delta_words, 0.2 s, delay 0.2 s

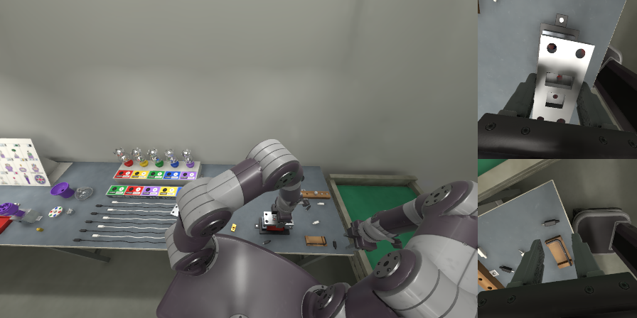R 464 738 174, -1 100 0, -25 0 -97, 42. L 180 731 270, -1 100 -1, -3 -1 -100, 58. Base. Camera 867, 0 76 65, 100 0 0

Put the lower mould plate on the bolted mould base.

R right 0 tipaway 0 L down 4 away 7 tipaway 0 close 10 B500500500
